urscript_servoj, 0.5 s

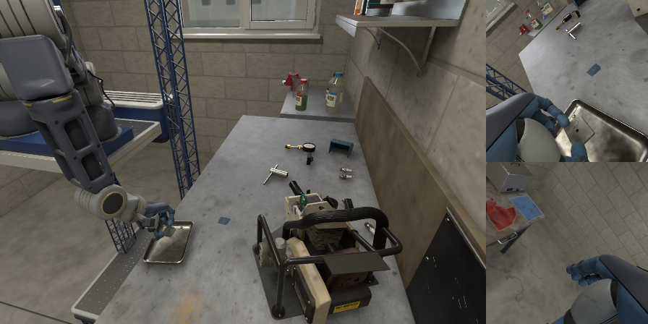R joints -28 -6 15 105 -28 55 54, 538 106 554, 0 0 -100, 100 0 0, 81, tips 13 -10 103, 18 89 104, 3 90 105, -11 90 102. L joints 40 56 -4 125 122 -34 14, 354 432 64, 1 17 -99, 100 -8 0, 16, tips 15 -18 91, 15 -57 92, 5 -37 53, -8 -36 47. Torso joints 758. Camera 772 761 566, -83 -22 -51, -25 97 -2
servoj([-0.4834, -0.0982, 0.2693, 1.8320, -0.4916, 0.9672, 0.9497]) # right
rq_move(0) # right
set_thumb([0.013, -0.010, 0.103]) # right
set_index([0.018, 0.089, 0.104]) # right
set_middle([0.003, 0.090, 0.105]) # right
set_ring([-0.011, 0.090, 0.102]) # right
servoj([0.6937, 0.9813, -0.0769, 2.1760, 2.1331, -0.6018, 0.2432]) # left
rq_move(203) # left
set_thumb([0.015, -0.018, 0.091]) # left
set_index([0.015, -0.057, 0.092]) # left
set_middle([0.005, -0.037, 0.053]) # left
set_ring([-0.008, -0.036, 0.047]) # left
set_torso([0.758])

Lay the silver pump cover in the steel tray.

servoj([0.6825, 1.1465, -0.1224, 2.0760, 2.0669, -0.5313, 0.3156]) # left
rq_move(251) # left
set_thumb([0.015, -0.024, 0.088]) # left
set_index([0.015, -0.048, 0.089]) # left
set_ring([-0.008, -0.035, 0.047]) # left
